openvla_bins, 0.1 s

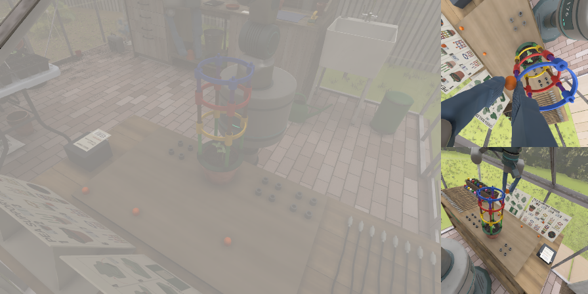R -65 -238 642, 5 89 46, 97 -16 20, 19. Base. Camera 1533, 4 -75 -66

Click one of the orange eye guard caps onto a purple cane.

133 130 125 128 128 128 0 128 128 128
